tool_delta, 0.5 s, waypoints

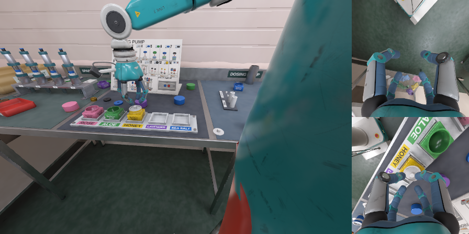R -148 187 382, 0 100 0, 19 0 98, 30, tips 0 -22 122, 22 0 122, 0 21 122, -22 0 122. L -336 141 -116, -1 100 0, 81 1 -59, 59, tips 0 36 123, 36 0 123, 0 -36 123, -36 0 123. Base. Head -54 34. Camera 277, 0 57 82, 100 0 0

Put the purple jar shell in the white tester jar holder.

R476494454500500500505t500498500i503500501m500503500r497500501 L500500500500500500501t500500500i500500500m500500500r500500500 B500500500
